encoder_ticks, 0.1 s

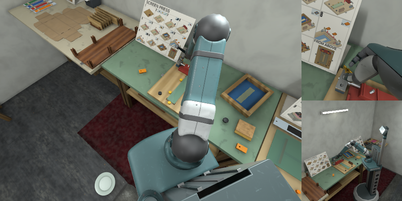R joints 33 50 96 -9 39, 636 -330 52, 38 20 -90, 46 -89 -1, 14, tips 15 27 125, 15 67 125, 6 44 72. Torso joints 695. Base. Camera 3 149 766, 47 -18 -87, -35 -94 0
2419,2612,3141,1941,2492,14,15,27,125,15,67,125,6,44,72,695,0,0,2048

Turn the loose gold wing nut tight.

2426,2590,3159,1946,2491,13,15,27,125,15,66,125,6,44,73,695,0,0,2048
